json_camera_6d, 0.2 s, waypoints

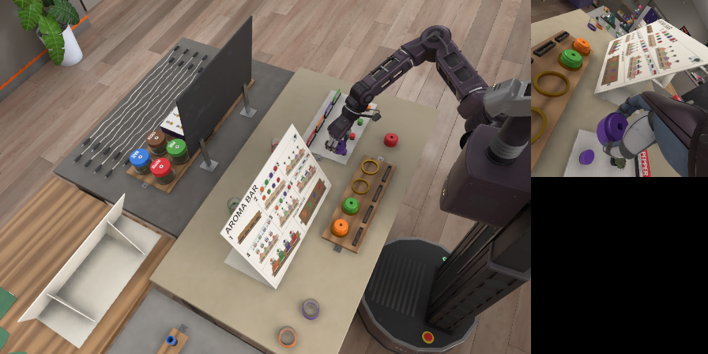R 260 -113 1377, 8 54 84, -77 56 -29, 43, tips 12 12 104, 20 68 105, 6 68 105, -8 36 47, -18 35 43. Base. Camera 1201, -8 -54 -83
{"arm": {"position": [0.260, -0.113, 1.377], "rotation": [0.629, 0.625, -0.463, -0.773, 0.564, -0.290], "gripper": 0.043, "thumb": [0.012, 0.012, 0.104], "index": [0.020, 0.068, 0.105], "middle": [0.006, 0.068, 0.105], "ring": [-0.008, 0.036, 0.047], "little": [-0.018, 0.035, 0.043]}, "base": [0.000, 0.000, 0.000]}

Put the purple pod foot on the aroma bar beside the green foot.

{"arm": {"position": [0.279, -0.072, 1.346], "rotation": [0.607, 0.636, -0.476, -0.790, 0.547, -0.278], "gripper": 0.028, "thumb": [0.014, 0.029, 0.101], "index": [0.019, 0.059, 0.104], "middle": [0.006, 0.060, 0.103], "ring": [-0.008, 0.036, 0.047], "little": [-0.018, 0.035, 0.043]}, "base": [0.000, 0.000, 0.000]}
